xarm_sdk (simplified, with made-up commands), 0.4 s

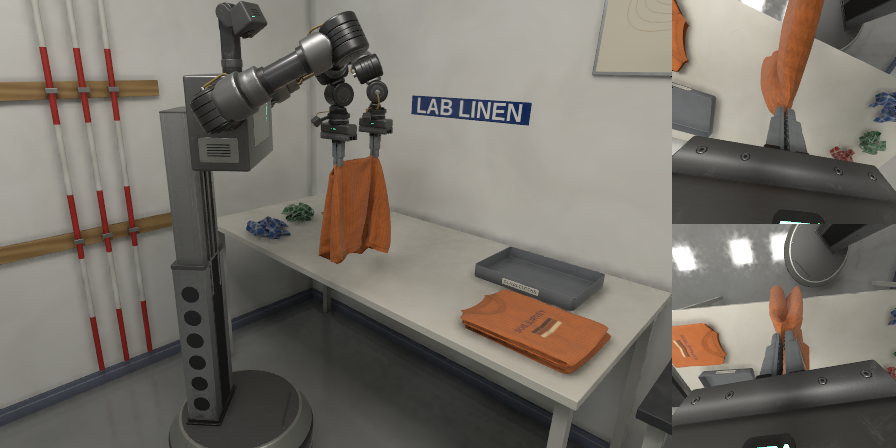R 379 -36 449, 0 0 -100, -81 59 -1, 5. L 495 126 449, 0 0 -100, -81 58 1, 3. Base. Camera 463 -1483 736, -6 94 -32, 100 6 1
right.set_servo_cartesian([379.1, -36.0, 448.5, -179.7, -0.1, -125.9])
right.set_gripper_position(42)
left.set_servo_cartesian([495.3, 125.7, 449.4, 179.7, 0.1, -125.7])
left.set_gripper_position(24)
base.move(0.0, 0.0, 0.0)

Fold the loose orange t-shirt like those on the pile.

right.set_servo_cartesian([382.3, -34.6, 447.5, -179.8, -0.3, -126.0])
right.set_gripper_position(34)
left.set_servo_cartesian([498.7, 127.1, 447.5, 179.7, -0.1, -125.6])
left.set_gripper_position(19)
base.move(14.0, -0.5, -4.4)
